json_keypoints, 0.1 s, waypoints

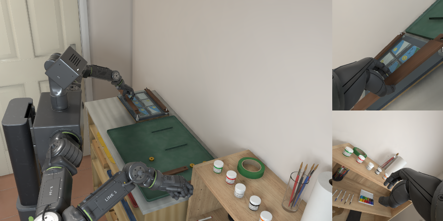R 462 -388 1159, 42 -4 -91, 91 -8 42, 29, tips 13 19 105, 20 60 105, 5 60 105, -8 34 55, -18 32 50. L 384 704 918, 0 -1 -100, -96 -27 0, 22, tips 13 -22 104, 20 -56 105, 5 -57 105, -8 -35 47, -18 -35 43. Base. Camera 204 -1181 2000, 19 83 -52, 98 -19 6
{"right": {"points": [412.2, -383.7, 1267.6, 440.0, -386.2, 1148.3, 484.3, -389.9, 1168.8], "thumb": [12.9, 18.9, 104.9], "index": [20.1, 60.5, 105.4], "middle": [5.1, 60.2, 105.4], "ring": [-8.3, 33.9, 55.1], "little": [-18.1, 32.3, 50.2]}, "left": {"points": [384.7, 704.4, 1037.5, 364.5, 698.2, 917.6, 404.4, 709.4, 917.5], "thumb": [12.5, -22.4, 104.3], "index": [20.0, -56.4, 105.2], "middle": [4.8, -56.7, 104.9], "ring": [-8.5, -35.2, 47.2], "little": [-18.3, -35.0, 42.9]}, "base": [0.0, 0.0, 0.000]}

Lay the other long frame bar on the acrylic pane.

{"right": {"points": [412.3, -384.1, 1267.7, 439.1, -386.8, 1148.1, 484.4, -390.9, 1168.8], "thumb": [12.9, 18.5, 104.9], "index": [20.1, 60.2, 105.4], "middle": [5.0, 60.0, 105.4], "ring": [-8.4, 34.6, 54.3], "little": [-17.6, 32.4, 49.4]}, "left": {"points": [384.8, 705.1, 1036.1, 371.3, 701.5, 916.1, 397.5, 708.9, 916.1], "thumb": [13.5, -34.9, 100.7], "index": [19.1, -50.4, 103.5], "middle": [4.6, -50.9, 103.0], "ring": [-8.8, -34.6, 47.7], "little": [-17.4, -34.0, 43.7]}, "base": [0.0, -0.5, 0.000]}
